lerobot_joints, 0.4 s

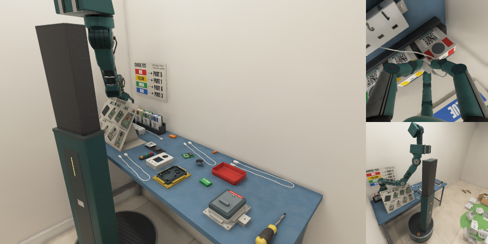R joints -41 28 76 -5 -107 24, 516 298 979, 63 9 -77, 73 28 63, 19, tips 0 -19 152, 15 9 152, -15 8 152. Torso joints 822. Base. Camera -645 -877 1404, 81 48 -33, 50 -86 0
{"j1.pos": -40.9, "j2.pos": 27.7, "j3.pos": 76.4, "j4.pos": -5.4, "j5.pos": -107.4, "j6.pos": 23.7, "grip.pos": 13, "thumb_x.pos": 0.0, "thumb_y.pos": -19.1, "thumb_z.pos": 151.6, "index_x.pos": 15.0, "index_y.pos": 8.6, "index_z.pos": 152.1, "middle_x.pos": -14.7, "middle_y.pos": 8.5, "middle_z.pos": 151.9, "t1.pos": 822.5, "forward.pos": 0.0, "left.pos": 0.0, "turn_left.pos": 0.0}

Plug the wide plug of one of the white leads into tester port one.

{"j1.pos": -41.4, "j2.pos": 32.1, "j3.pos": 59.9, "j4.pos": 5.3, "j5.pos": -98.4, "j6.pos": 46.6, "grip.pos": 3, "thumb_x.pos": 0.0, "thumb_y.pos": -19.1, "thumb_z.pos": 151.0, "index_x.pos": 11.6, "index_y.pos": 7.4, "index_z.pos": 150.8, "middle_x.pos": -10.7, "middle_y.pos": 7.5, "middle_z.pos": 150.0, "t1.pos": 822.5, "forward.pos": 0.0, "left.pos": 0.0, "turn_left.pos": 0.0}
